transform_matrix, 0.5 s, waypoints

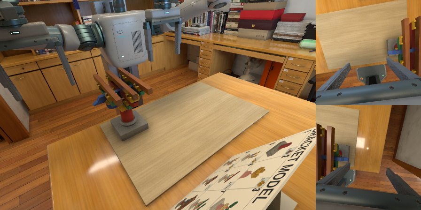R 486 -460 1036, 0 0 -100, -2 -100 0, 128. L 486 -22 1036, 0 0 -100, -2 -100 0, 128. Base. Camera 1012 -413 1223, -70 45 -56, 58 81 -7
right matrix: 1.000 -0.018 -0.001 0.486 -0.018 -1.000 0.001 -0.460 -0.001 -0.001 -1.000 1.036; gripper: 0.128
left matrix: 1.000 -0.022 0.001 0.486 -0.022 -1.000 -0.004 -0.022 0.001 0.004 -1.000 1.036; gripper: 0.128
base: 0.000 0.000 0.000

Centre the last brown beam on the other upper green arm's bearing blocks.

done
